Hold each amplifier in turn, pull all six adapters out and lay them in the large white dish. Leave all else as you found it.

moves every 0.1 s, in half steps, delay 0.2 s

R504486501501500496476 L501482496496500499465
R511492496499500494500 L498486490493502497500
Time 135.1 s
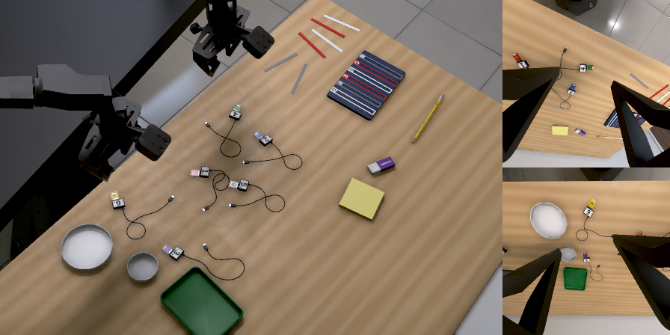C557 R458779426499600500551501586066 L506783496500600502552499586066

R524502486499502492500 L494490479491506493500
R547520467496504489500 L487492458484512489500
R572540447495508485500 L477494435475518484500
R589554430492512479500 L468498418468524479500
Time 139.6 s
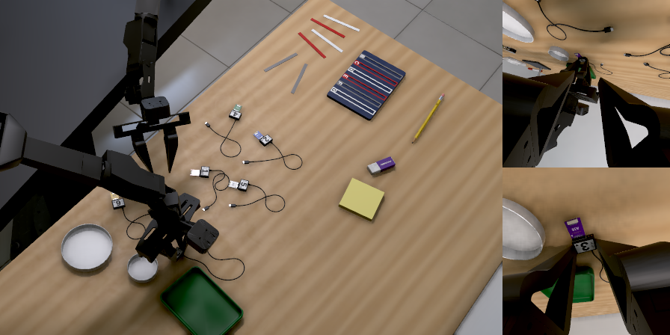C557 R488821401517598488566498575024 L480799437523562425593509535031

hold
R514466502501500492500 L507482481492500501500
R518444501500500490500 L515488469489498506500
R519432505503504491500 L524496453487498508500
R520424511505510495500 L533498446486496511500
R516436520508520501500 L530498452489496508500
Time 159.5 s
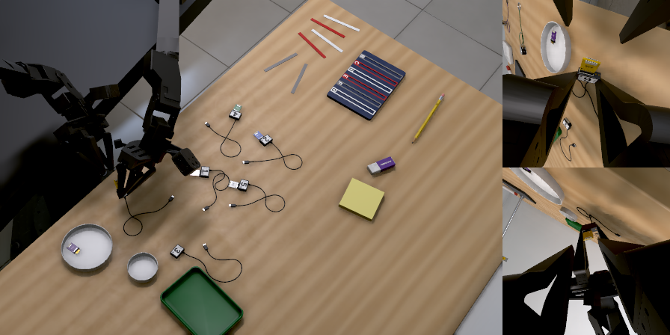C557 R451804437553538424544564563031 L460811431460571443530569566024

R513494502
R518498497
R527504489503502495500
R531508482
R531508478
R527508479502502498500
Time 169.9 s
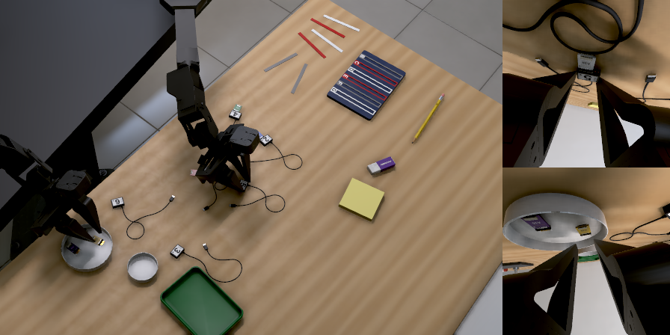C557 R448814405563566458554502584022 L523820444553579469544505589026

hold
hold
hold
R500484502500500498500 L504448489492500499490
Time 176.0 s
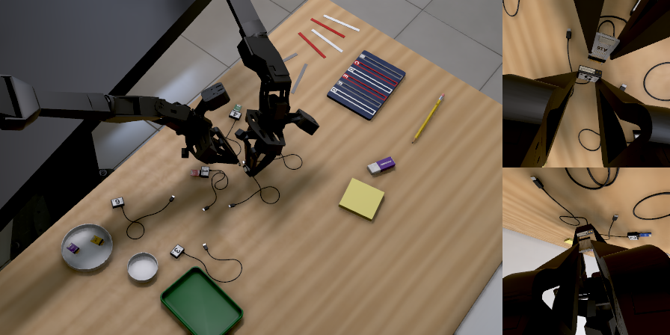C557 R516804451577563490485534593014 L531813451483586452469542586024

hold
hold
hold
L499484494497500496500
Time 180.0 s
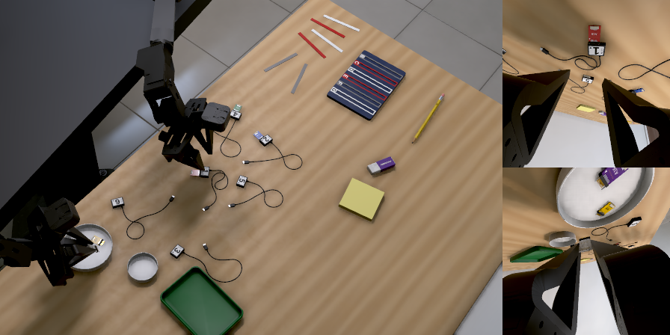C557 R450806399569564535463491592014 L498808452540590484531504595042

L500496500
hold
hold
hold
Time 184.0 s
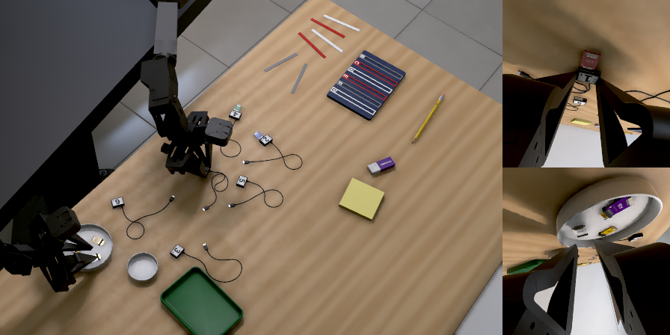C557 R450814399569564535461491592022 L502820453540591486529503596025

R497436494497498496500 L505406485486496511500
R507430507496496501500 L505406485483490519500
R520432523497492507509 L508414486481484530500
R540438542496490511500 L508424488480480538500
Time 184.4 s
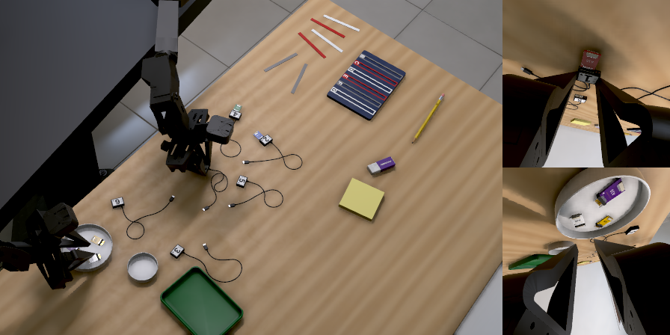C557 R448808400567564536462488592022 L501817453535593485527505596024

R551446558495488515500 L508430490481478542500
R552464564491490520500 L507434493481478544500
R552476564488492522500 L503438493481478544500
R551480558483494521500 L503438493481478544500
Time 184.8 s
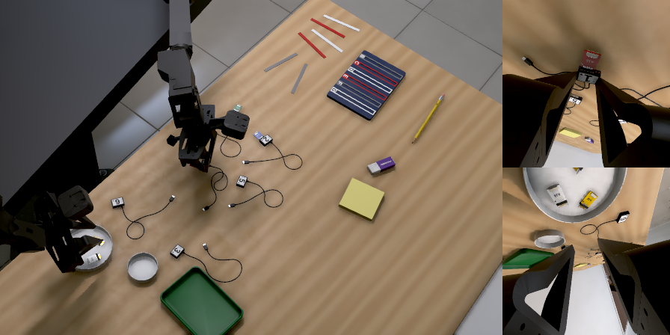C557 R453802408558572539461481590031 L502815454516598485514513598024

R548482555481496518500 L503442491481478544500
R550482554480500514500 L502440489481478544500
R552480556477502510500 L504438489479478544500
R554482556477504506500 L504438489479478544500
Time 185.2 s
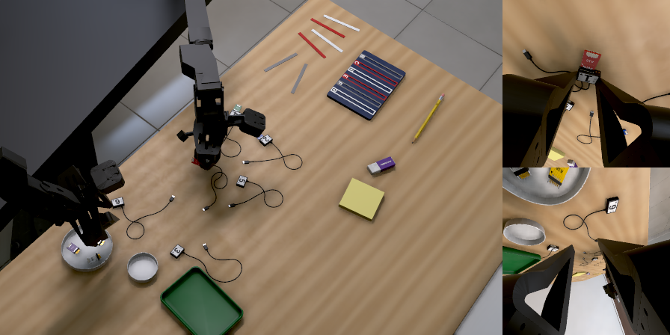C557 R460801417547581534464482592031 L502815454493598482498518598024

R556482555474504502500 L506436489481478542500
R561484556473506499500 L506438489482482538500
R563484560473508495500 L505440491483484531500
R568484565474510488500
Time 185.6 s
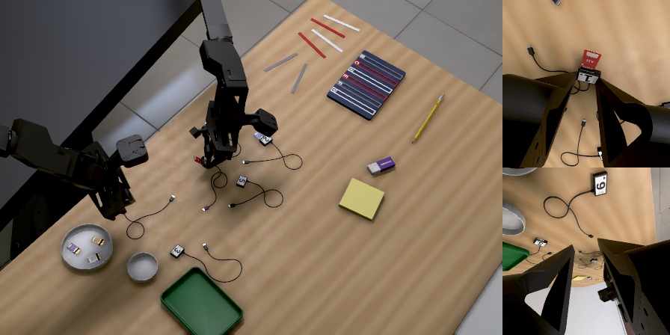C557 R467800426543588522471490595031 L502813454473593475482520596024

R571482569475510484500 L502442489486494511500
R575482572478510477500 L500442488
R580484575481512473500 L500444488
R582488577486510468500
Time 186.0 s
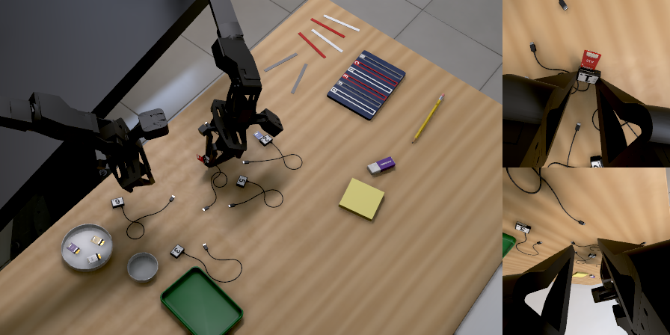C557 R477800438549587505481504598031 L502813455465589472475520595024

R583490579490508465500
R576496566495504468500
R565502548498500474500
R549500526
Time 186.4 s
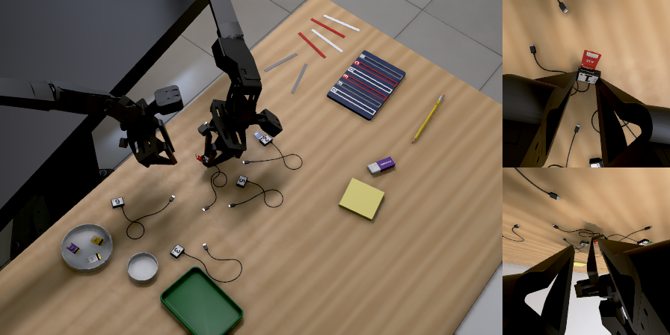C557 R487801447560580498489511599031 L502813455465589472475520595024

R536496510
hold
R517484503501500494500
R514482502
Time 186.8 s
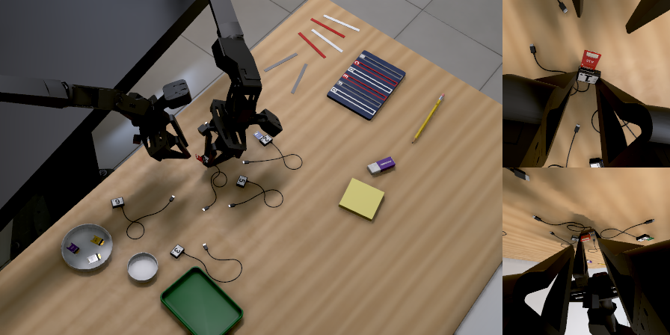C557 R492804450564577497489513598031 L502813455465589472475520595024

hold
hold
R517486503
R521490502501500494500
R529498501
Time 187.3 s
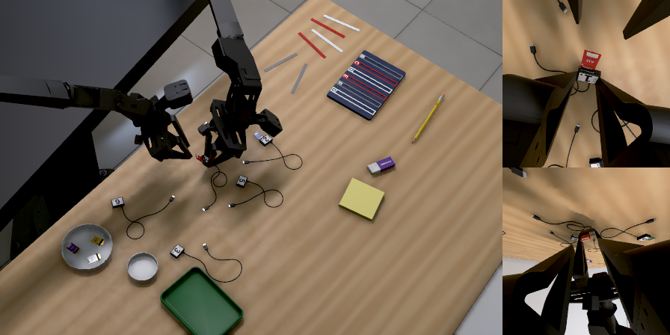C557 R493804450564577497489513598031 L502813455465589472475520595024

R535504500501502492500
R538506499
R536504500
R531496501
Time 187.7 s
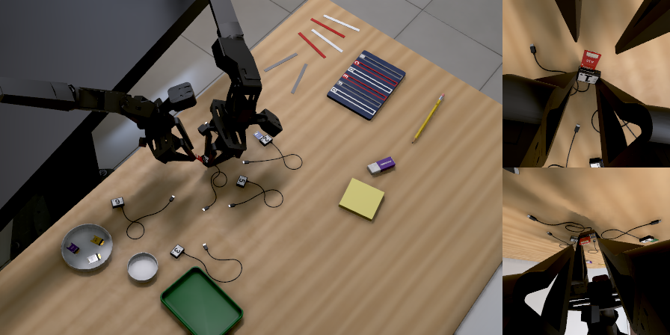C557 R495807450565576496490514599031 L502813455465589472475520595024

R523488502501500494500
hold
R515482504
hold
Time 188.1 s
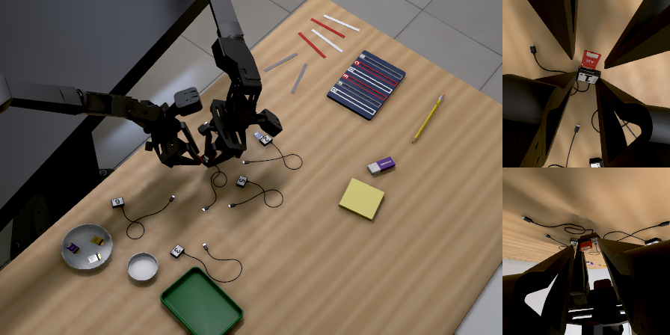C557 R498809450565575496490514598031 L502813455465589472475520595024

R513482504501500496469
hold
hold
hold
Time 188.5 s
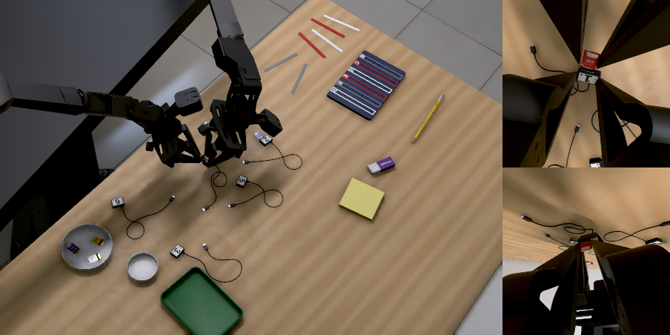C557 R498809450566575496490515598014 L502813455465589472475520595024

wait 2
R507468505503500493500 L515454491491498497500
R505456507 L527464493491496497500
R502450510503498491500 L538470497493494497500
R500448512 L549478500
R498446514 L557484502495492497500
R499446516 L566490507497490496500
R498446521 L573496510497488496500
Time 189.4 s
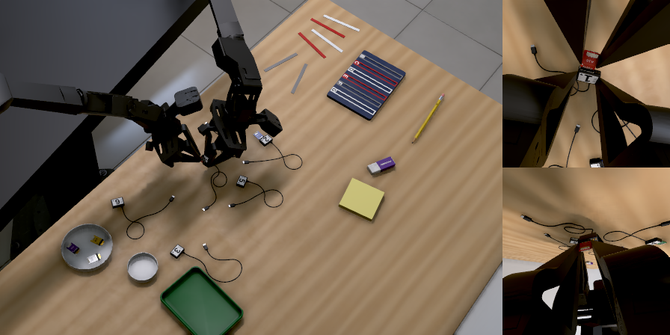C557 R498809450565575495490515598014 L502812454464589471475521595024

R498446523 L579500513499486496500
R496446523 L584500514
R496446525505496491500 L588502515499484496500
L577494511497486496500
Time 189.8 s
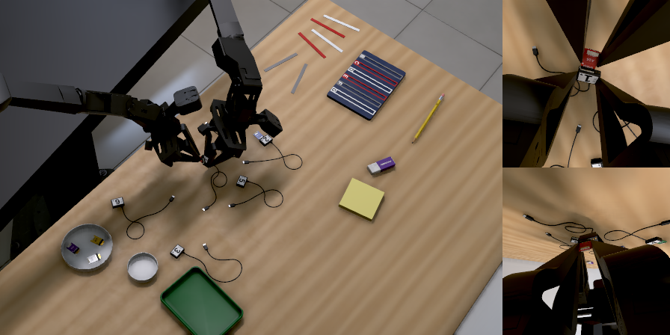C557 R497808450566575495490515598014 L503813455465589471475520595024

hold
hold
L488488492
hold
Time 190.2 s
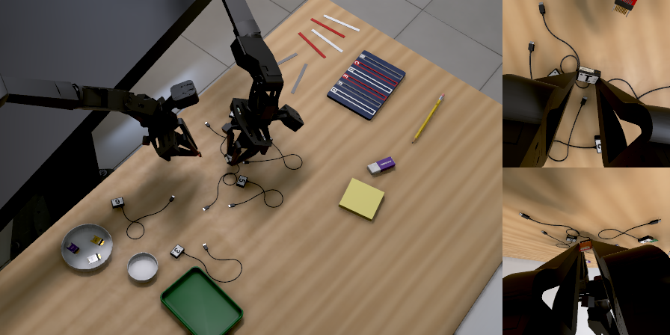C557 R496807452566575496489515598014 L513814457468590469469520593024

hold
R502458500505498495500 L505486495
R497462496506496499500 L509480494495498497500
R488464490509492507500 L510460490494500491500
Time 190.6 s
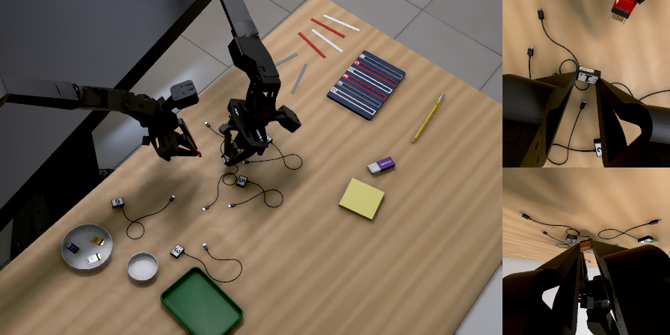C557 R496807452566575496489515598014 L513814457468590470469521593024

R481464483514490512500 L510438486491502485500
R474464478521488515500 L499430484494506475500
R470462477527488514500 L485426482498512464500
R470462479530488509500 L474426480501516457500
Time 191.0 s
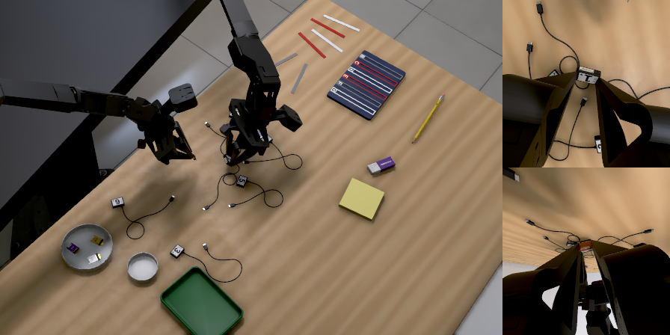C557 R491808450557582505478509597014 L514814457474592472472520594024

R470462481532488507500 L466434480502520453500
R473462482531490501500 L469458485506520452500
R475462482530490497500 L476480490508518452500
R477462482532494495500 L480484489508518452500
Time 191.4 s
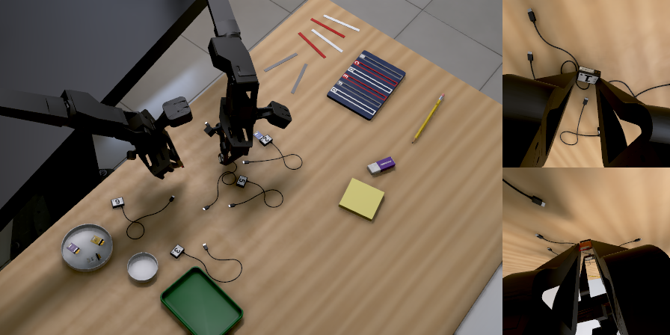C557 R485808446550585519469497595014 L509813456491597480485519597024

R478462479531496491500 L481484487508518452500
R480464479530498487500 L480486487508518454500
R482464479527500483500 L478488488510516454500
R482464479526502483500 L478490488508516454500
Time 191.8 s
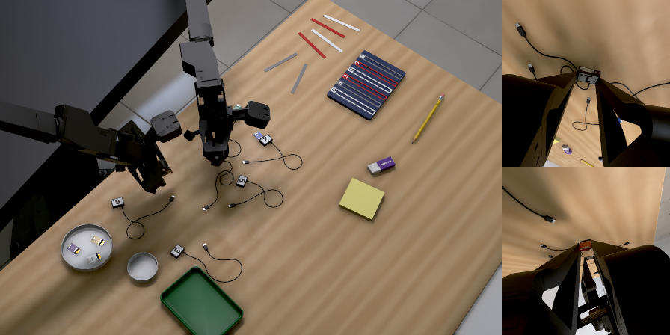C557 R480808443548581534462485591014 L506814456514598486499514599024

R482462479525506481500 L480494489509516456500
R479462473523506480500 L484498489504514463500
R472462468519508478500 L492504489501510473500
R458458455515510481500 L499508492499506484500
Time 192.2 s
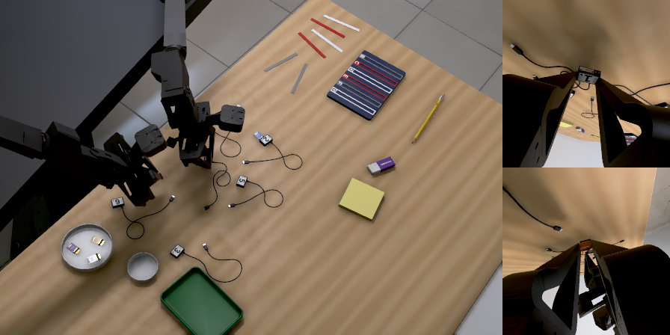C557 R476807440554573543458479588014 L502816455535593490510506599024

R441456441512510486500 L504514499501502492518
R422456426508508488500 L504508499
R406462413505506491500
R395470409501506492500 L501488496
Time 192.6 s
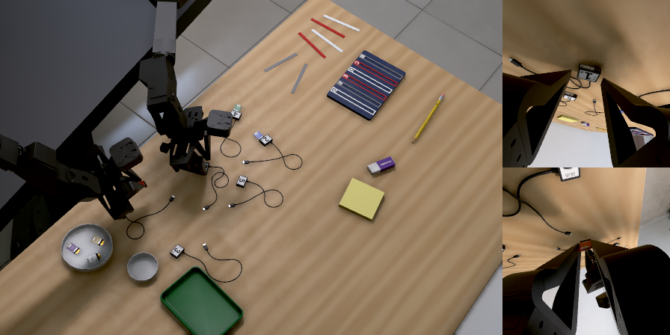C557 R467804432560567545460477588014 L502820455541591491513504599042

R393480409 L501472494
R400494416 L499448492494502499500
R414506426501502494500 L498420490492504499500
R438514446501504496500 L507404493490510502500
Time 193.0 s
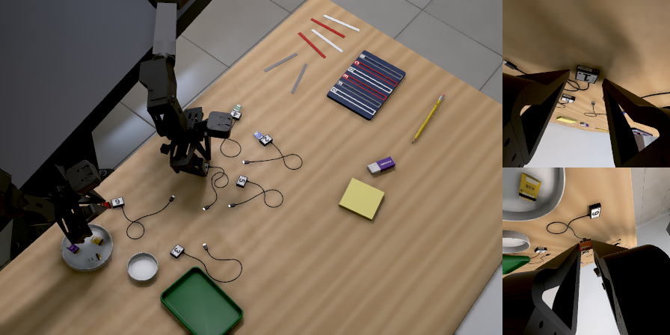C557 R448803415562566543461478590014 L502820456541591492513503599042

R462516468502504498500 L523388502490518504500
R483510487 L547392514491528508500
L572406528493534509500
L585422536493538509500
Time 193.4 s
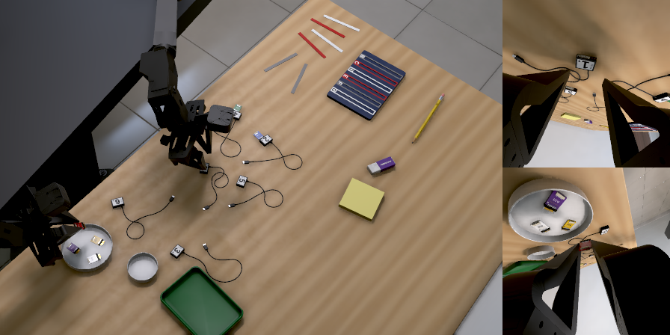C557 R442806410563565542462478590014 L503812457538592489523502597042

L588432541495540509500
L584438540496544511500
L578442539496546511500
L578446537496544511500
